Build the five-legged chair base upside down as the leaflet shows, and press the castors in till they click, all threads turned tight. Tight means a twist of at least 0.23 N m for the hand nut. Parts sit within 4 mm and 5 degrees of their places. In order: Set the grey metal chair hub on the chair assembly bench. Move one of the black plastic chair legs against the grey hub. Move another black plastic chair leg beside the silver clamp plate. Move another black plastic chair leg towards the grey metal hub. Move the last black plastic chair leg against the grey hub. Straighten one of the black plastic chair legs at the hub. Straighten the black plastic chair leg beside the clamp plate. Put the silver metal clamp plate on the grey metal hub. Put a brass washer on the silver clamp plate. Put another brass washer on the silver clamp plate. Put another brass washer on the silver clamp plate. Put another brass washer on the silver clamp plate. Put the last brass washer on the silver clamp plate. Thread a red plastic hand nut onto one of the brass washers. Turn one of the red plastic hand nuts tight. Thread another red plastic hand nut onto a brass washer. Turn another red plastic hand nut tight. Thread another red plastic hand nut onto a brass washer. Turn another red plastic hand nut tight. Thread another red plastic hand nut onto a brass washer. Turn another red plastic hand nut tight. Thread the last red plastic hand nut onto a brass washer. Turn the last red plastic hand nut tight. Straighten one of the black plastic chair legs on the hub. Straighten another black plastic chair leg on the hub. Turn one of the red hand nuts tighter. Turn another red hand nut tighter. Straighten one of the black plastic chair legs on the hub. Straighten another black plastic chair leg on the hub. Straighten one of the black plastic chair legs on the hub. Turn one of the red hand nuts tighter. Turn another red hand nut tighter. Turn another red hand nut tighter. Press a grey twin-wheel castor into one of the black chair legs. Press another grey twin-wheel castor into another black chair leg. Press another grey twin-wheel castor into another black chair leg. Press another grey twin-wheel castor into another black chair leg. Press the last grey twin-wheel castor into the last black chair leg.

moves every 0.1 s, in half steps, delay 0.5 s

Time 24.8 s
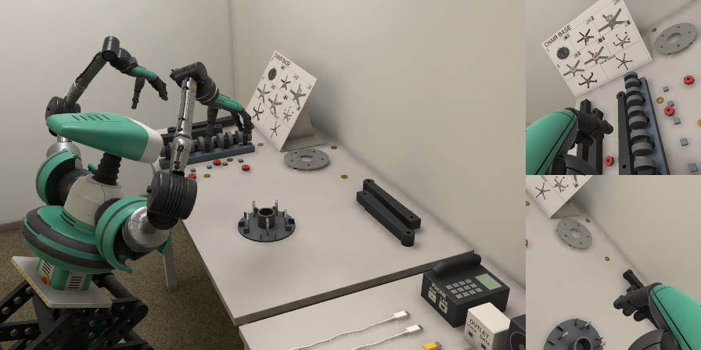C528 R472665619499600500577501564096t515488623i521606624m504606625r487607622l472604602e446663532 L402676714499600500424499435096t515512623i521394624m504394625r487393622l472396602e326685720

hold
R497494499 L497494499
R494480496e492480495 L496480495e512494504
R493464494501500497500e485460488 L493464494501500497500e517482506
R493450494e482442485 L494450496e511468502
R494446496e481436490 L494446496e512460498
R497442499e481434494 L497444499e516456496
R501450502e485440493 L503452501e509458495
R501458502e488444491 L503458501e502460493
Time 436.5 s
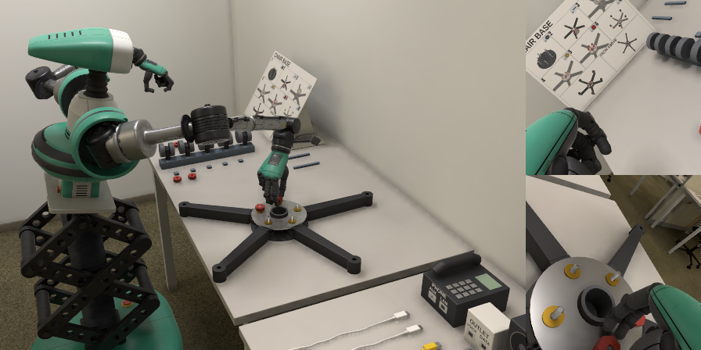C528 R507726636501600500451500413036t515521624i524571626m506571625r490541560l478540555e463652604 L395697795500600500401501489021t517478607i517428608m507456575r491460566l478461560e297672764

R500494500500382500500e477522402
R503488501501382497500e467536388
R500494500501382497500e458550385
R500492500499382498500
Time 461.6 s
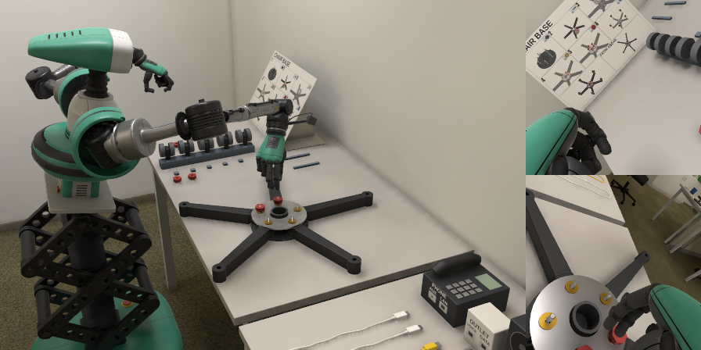C528 R506712637500600500470500405038t515520624i524573625m506573625r490540566l479539560e461647599 L395697795500600500401500489021t517478607i517428608m507456575r491460566l478461560e297672764

B478461500
B481467500
B485476500
B491486500
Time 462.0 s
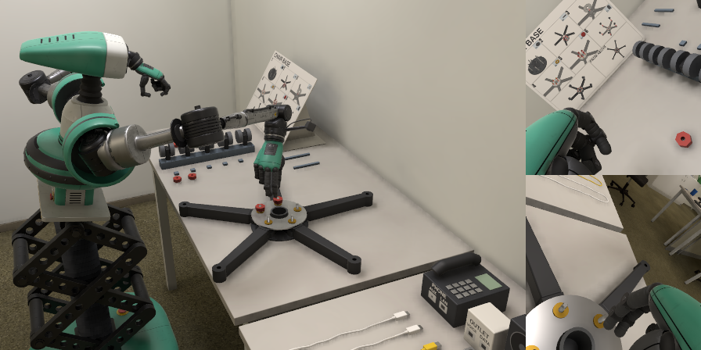C528 R504713623500600500470500405038t515520624i524573625m506573625r490540566l479539560e459647588 L393697781500600500401500489021t517478607i517428608m507456575r491460566l478461560e295672752

hold
hold
hold
hold
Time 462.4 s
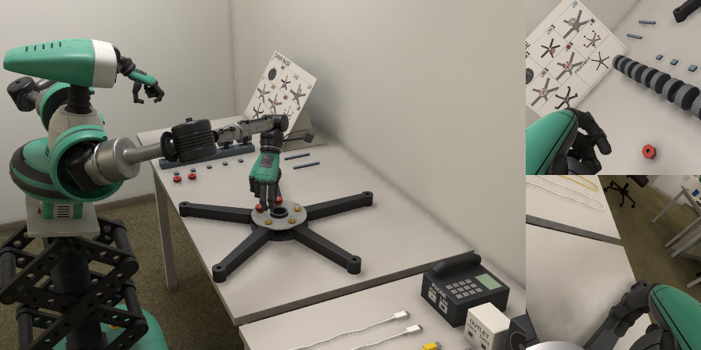C528 R501713606500600500470500405038t515520624i524573625m506573625r490540566l479539560e456647569 L390697765501600501401501489021t517478607i517428608m507456575r491460566l478461560e292672734

hold
hold
hold
hold
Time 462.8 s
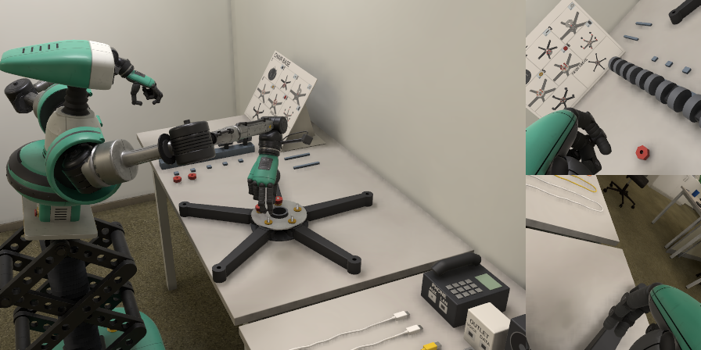C528 R501712603500600500470500405038t515520624i524573625m506573625r490540566l479539560e456647565 L390697762500600500401501489021t517478607i517428608m507456575r491460566l478461560e291672730

R494500517500482500500t500497500i500504500m500503500
R487502535500464500500
R479504553500446500500t500497500
R474504563500434500500m500501500
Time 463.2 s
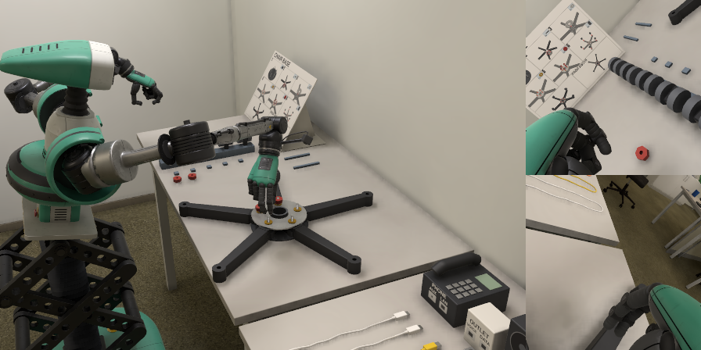C528 R501712602500600500470500405038t515520624i524573625m506573625r490540566l479539560e456647565 L390697761501600500401501489021t517478607i517428608m507456575r491460566l478461560e291672730

R472504570500428500500e495480515
R474506569500428500500
R472506570500428500500
R472506570502428499500
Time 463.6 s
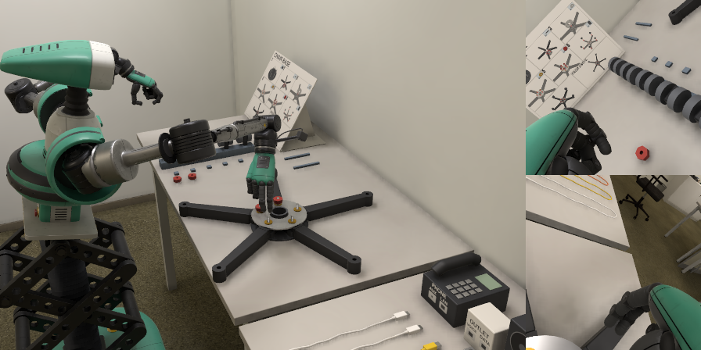C528 R499713607500600500486500401044t515518624i524576625m507576625r490540566l479539560e456646566 L390697761500600500401501489021t517478607i517428608m507456575r491460566l478461560e291672730

R472506570502428499500e497490510
R472506568502428499500e495486510
R472504568502428499500
R472504568502426499500
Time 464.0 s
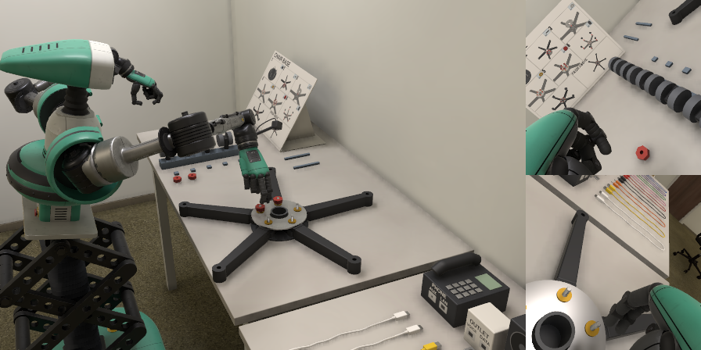C528 R495714620500600499531500405045t515517624i524577625m507577625r490540566l479539560e455643570 L390697761501600500401501489021t517478607i517428608m507456575r491460566l478461560e291672730

R471504566502426499500
R468506563502428499500e499500498
R465506562502428499500e499500498
R465506560502428499500e500500494
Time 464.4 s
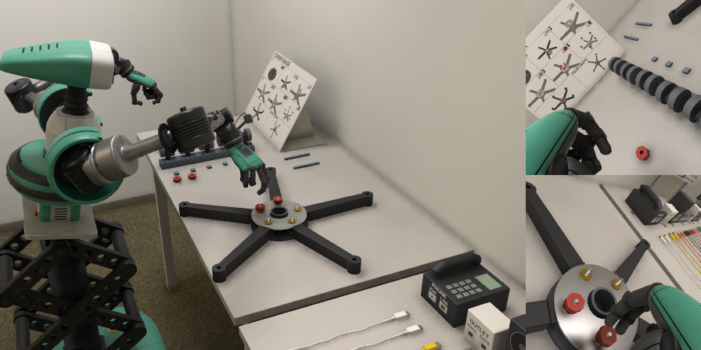C528 R488716637500600500579500439045t515517624i524577625m507577625r490540566l479539560e455641573 L390697761500600500401500489021t517478607i517428608m507456575r491460566l478461560e291672730

R464504558502428499500
R461506555502428499500
R458506554502428499500
R457506552501428502500e503508497
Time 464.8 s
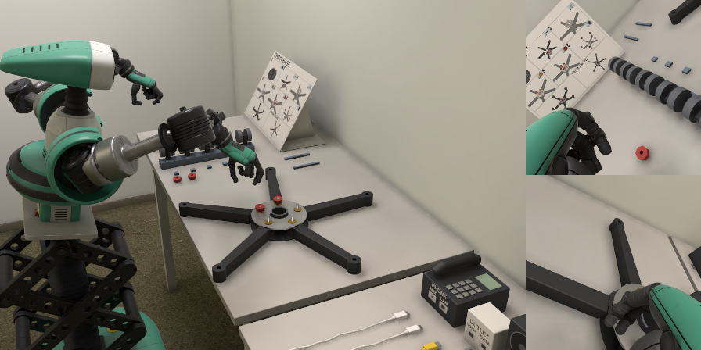C528 R483717649500600500598500482045t515517624i524577625m507577625r490540566l479539560e454641573 L390697761500600500401501489021t517478607i517428608m507456575r491460566l478461560e291672730

R457506550501428502500e503506501
R454506549503428501500e504510505
R451506548503428501500
R451506546502428499500
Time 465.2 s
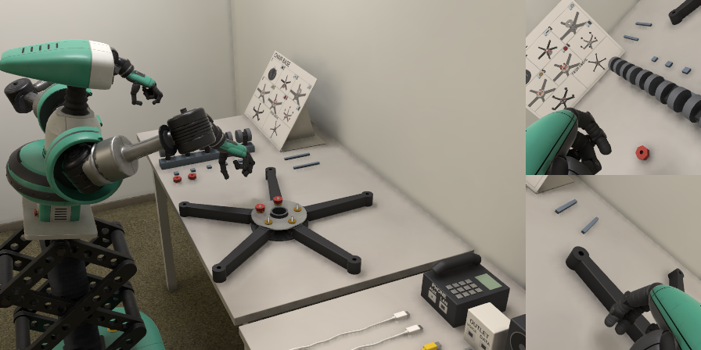C528 R474719663501600499591500541045t515517624i524577625m507577625r490540566l479539560e455642572 L390697761501600500401501489021t517478607i517428608m507456575r491460566l478461560e291672730

R450506544502428499500
R450506544501428502500
R451504546501428502500
R453504545503430501500
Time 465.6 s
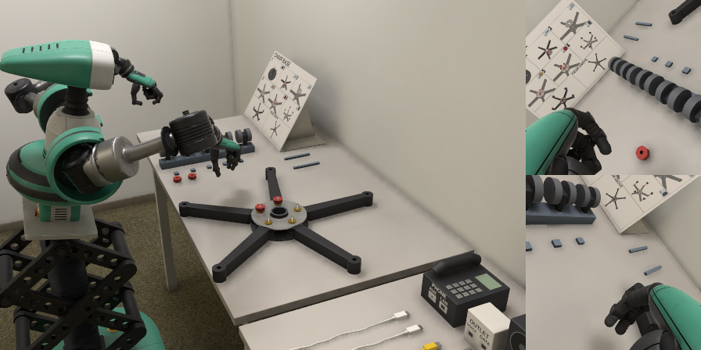C528 R465720674500600499558500582045t515517624i524577625m507577625r490540566l479539560e456644573 L390697761501600500401501489021t517478607i517428608m507456575r491460566l478461560e291672730

R452506543503430501500
R450506544500428500500
R450506544500428500500
R453506541502434499500e488546572
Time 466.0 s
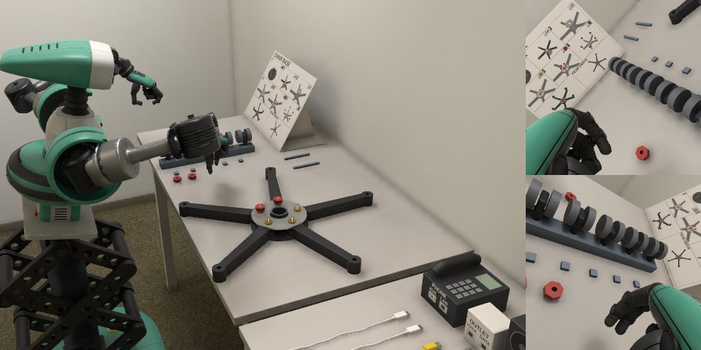C528 R454722684501600499508501600045t515517624i524577625m507577625r490540566l479539560e457648578 L390697761500600500401501489021t517478607i517428608m507456575r491460566l478461560e291672730

R463506533503446501500e485530563
R474502522502462499500
R487500511500480500500
R495500504
